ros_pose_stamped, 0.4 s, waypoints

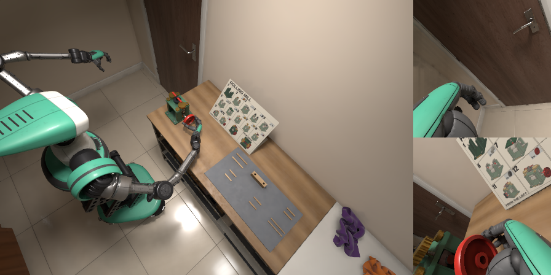R 624 -68 77, -2 99 -11, 98 0 -18, 88, tips 14 -5 124, 21 99 126, 4 97 126, -13 94 122, -27 95 107. L 383 498 254, 18 10 -98, -84 -50 -20, 60, tips 15 -9 124, 23 -84 126, 6 -84 125, -10 -40 66, -21 -39 59. Base. Camera 197 -629 1187, 35 31 -88, 77 -64 7
right_pose: {position: {x: 0.6244, y: -0.0679, z: 0.0773}, orientation: {x: -0.567, y: -0.483, z: -0.423, w: 0.516}}
right_gripper: {position: 0.0876}
right_thumb: {thumb_x: 0.0144, thumb_y: -0.0047, thumb_z: 0.1243}
right_index: {index_x: 0.0207, index_y: 0.0987, index_z: 0.1263}
right_middle: {middle_x: 0.0036, middle_y: 0.0971, middle_z: 0.1258}
right_ring: {ring_x: -0.0128, ring_y: 0.0936, ring_z: 0.1221}
right_little: {little_x: -0.0275, little_y: 0.0950, little_z: 0.1070}
left_pose: {position: {x: 0.3830, y: 0.4978, z: 0.2541}, orientation: {x: -0.863, y: 0.494, z: -0.052, w: 0.088}}
left_gripper: {position: 0.0601}
left_thumb: {thumb_x: 0.0152, thumb_y: -0.0092, thumb_z: 0.1244}
left_index: {index_x: 0.0235, index_y: -0.0844, index_z: 0.1258}
left_middle: {middle_x: 0.0060, middle_y: -0.0842, middle_z: 0.1249}
left_ring: {ring_x: -0.0098, ring_y: -0.0404, ring_z: 0.0656}
left_little: {little_x: -0.0215, little_y: -0.0391, little_z: 0.0594}
base: {forward: 0.0000, left: 0.0000, turn_left: 0.000}

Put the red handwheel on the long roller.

right_pose: {position: {x: 0.6238, y: -0.0552, z: 0.0625}, orientation: {x: -0.569, y: -0.484, z: -0.422, w: 0.513}}
right_gripper: {position: 0.0721}
right_thumb: {thumb_x: 0.0170, thumb_y: 0.0292, thumb_z: 0.1243}
right_index: {index_x: 0.0196, index_y: 0.0865, index_z: 0.1283}
right_middle: {middle_x: 0.0042, middle_y: 0.0855, middle_z: 0.1252}
right_ring: {ring_x: -0.0118, ring_y: 0.0898, ring_z: 0.1226}
right_little: {little_x: -0.0278, little_y: 0.0969, little_z: 0.1062}
left_pose: {position: {x: 0.3826, y: 0.4977, z: 0.2544}, orientation: {x: -0.863, y: 0.494, z: -0.053, w: 0.088}}
left_gripper: {position: 0.0603}
left_thumb: {thumb_x: 0.0152, thumb_y: -0.0093, thumb_z: 0.1244}
left_index: {index_x: 0.0234, index_y: -0.0841, index_z: 0.1258}
left_middle: {middle_x: 0.0059, middle_y: -0.0835, middle_z: 0.1248}
left_ring: {ring_x: -0.0098, ring_y: -0.0404, ring_z: 0.0657}
left_little: {little_x: -0.0209, little_y: -0.0395, little_z: 0.0586}
